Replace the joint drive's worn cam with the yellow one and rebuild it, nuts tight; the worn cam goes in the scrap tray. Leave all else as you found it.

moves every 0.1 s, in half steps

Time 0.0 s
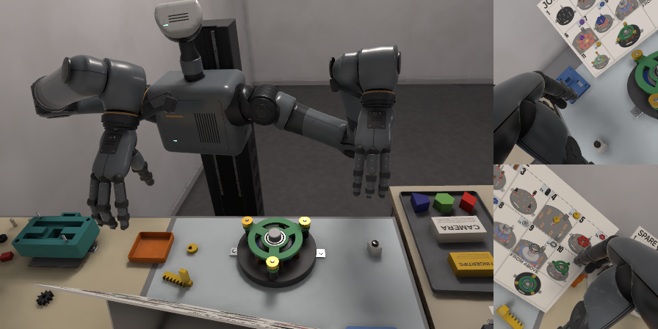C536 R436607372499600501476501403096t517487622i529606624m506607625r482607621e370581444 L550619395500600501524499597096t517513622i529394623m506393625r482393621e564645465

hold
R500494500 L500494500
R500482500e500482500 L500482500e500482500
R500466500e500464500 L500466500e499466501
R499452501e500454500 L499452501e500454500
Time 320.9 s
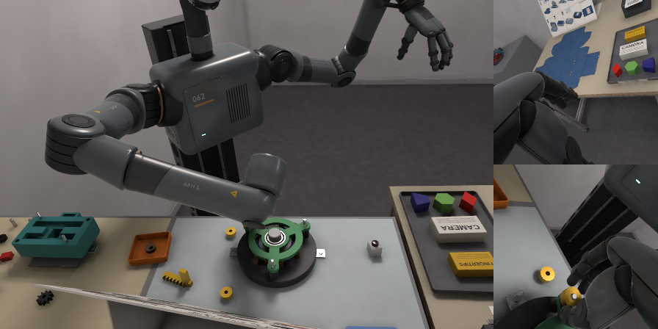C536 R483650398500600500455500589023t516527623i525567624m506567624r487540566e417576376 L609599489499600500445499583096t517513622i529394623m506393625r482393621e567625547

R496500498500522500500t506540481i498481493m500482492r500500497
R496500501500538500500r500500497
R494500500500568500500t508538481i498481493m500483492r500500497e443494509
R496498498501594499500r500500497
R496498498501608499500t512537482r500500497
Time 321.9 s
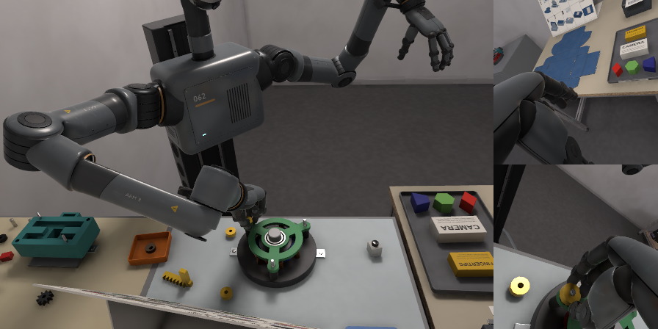C536 R484650397500600501546499589012t509535621i525567624m506560622r487541557e394575381 L610599489499600500444499583096t517513622i529394623m506393625r482393621e567625547

Rt506511497i499492498m500497499
Rt503503499i500497499m500499499
R490498501t501499500i500499500m500499499r500499501
Rt501499500i500501500m500499499
R493500501t501499500i500501500m500500499 L496498501
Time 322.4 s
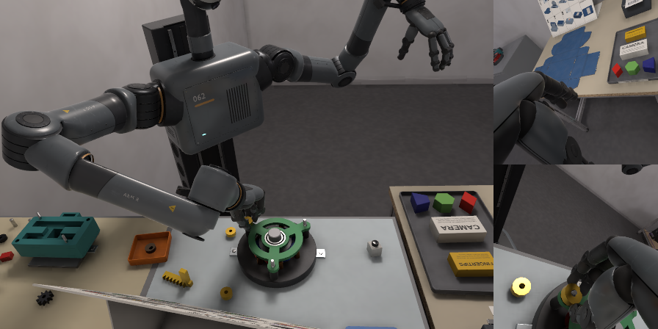C536 R483650397500600501547499588017t508533621i525569625m506564623r487541558e393575382 L609599488499600500445499583096t517513622i529394623m506393625r482393621e567625547

Rt501498500i500502500m500500499
Rt502491501i501505500m500505500r500500502
Rt506487502i501507500m500509501r500500505
Rt506490502i500505500m500510502r500499506
Rt505496501i500501500r500500506
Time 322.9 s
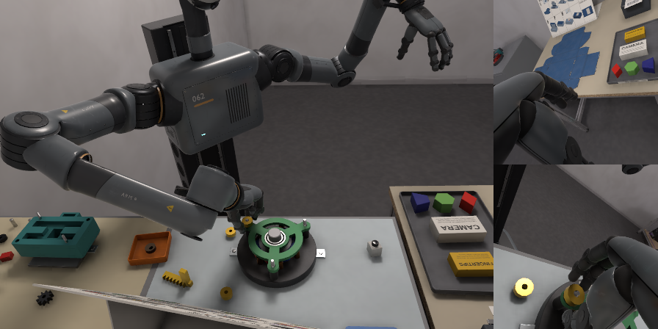C536 R482650397500600501547500588037t513521623i526576625m506573624r487540562e393575382 L609599488499600500445499583096t517513622i529394623m506393625r482393621e567625547

Rt503499501i500497500m500500501r500500504 L500500503
Rt502500500
hold
Rt501500500 L500500500
L500500497
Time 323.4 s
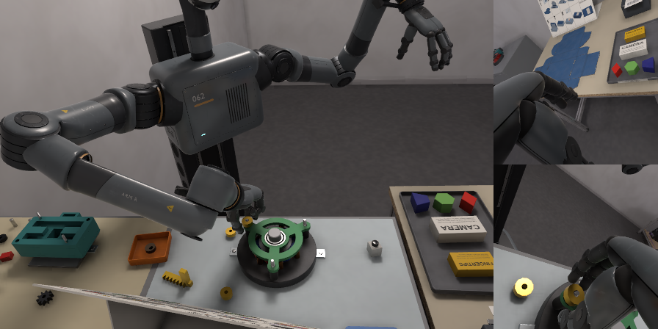C536 R483650397500600501547500588036t516520623i526573625m506573625r487540566e393575382 L609599489499600500445499583096t517513622i529394623m506393625r482393621e567625547

hold
R500494500t500498500i500502500m500502500
R500478500500498500500
R500462500500488500500
R500466503499456501500i500501500e533486491
